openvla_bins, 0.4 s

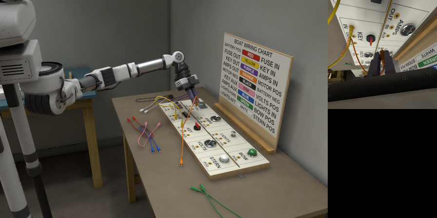R 151 -38 1358, 40 92 -4, 74 -29 61, 11. Base. Camera 700, -1 -90 -43

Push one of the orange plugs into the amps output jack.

146 127 163 113 87 86 0 128 128 128
